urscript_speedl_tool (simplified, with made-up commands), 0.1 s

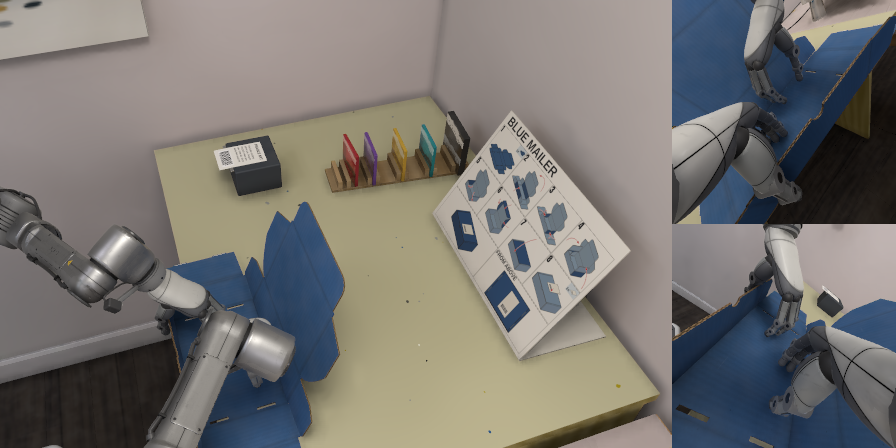R -151 1045 672, -2 100 2, -29 -2 96, 49, tips 13 19 135, 25 84 136, 7 84 136, -11 84 131. L -278 1053 750, -7 100 0, -100 -7 5, 77, tips 11 -3 134, 25 -96 135, 7 -96 135, -11 -99 131. Base. Camera 1074, 0 71 71, 100 -1 0

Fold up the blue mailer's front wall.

right: speedl(in_tool([0.043, -0.057, -0.077, -0.11, 0.12, 0.74]), a=5)
right: rq_move(135)
right: set_thumb([0.000, 0.000, 0.000])
right: set_index([0.000, 0.000, 0.000])
right: set_middle([0.000, 0.001, -0.010])
right: set_ring([0.000, 0.000, 0.000])
left: speedl(in_tool([0.000, 0.000, 0.000, 0.00, 0.00, 0.00]), a=5)
left: rq_move(56)
left: set_thumb([0.000, 0.000, 0.000])
left: set_index([-0.008, -0.015, -0.001])
left: set_middle([0.002, -0.014, 0.002])
left: set_ring([0.000, 0.000, 0.000])
set_base([0.000, 0.000, 0.00])
